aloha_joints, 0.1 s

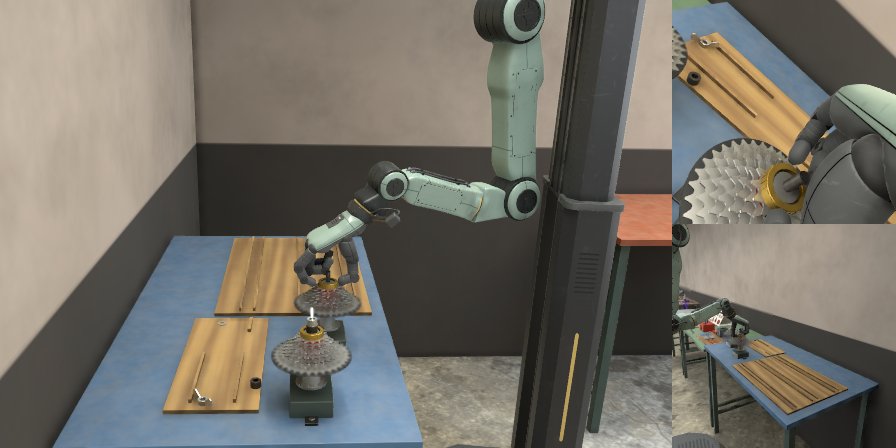R joints -30 -15 121 -9 -69 13, 434 190 138, 3 1 -100, 96 29 3, 29, tips 21 23 129, 22 89 130, 8 52 90, -13 49 79. Torso joints 790. Base. Camera 297 1452 678, 9 -95 -30, -99 -10 2
[-0.515, -0.255, 2.119, -0.149, -1.204, 0.223, 0.25, 0.021, 0.023, 0.129, 0.022, 0.089, 0.130, 0.008, 0.052, 0.090, -0.013, 0.049, 0.079, 0.790, 0.000, 0.000, 0.000]

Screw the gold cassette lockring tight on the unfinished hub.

[-0.508, -0.251, 2.159, -0.138, -1.246, 0.202, 0.27, 0.019, 0.020, 0.131, 0.022, 0.090, 0.130, 0.008, 0.052, 0.089, -0.013, 0.049, 0.079, 0.790, 0.000, 0.000, 0.000]
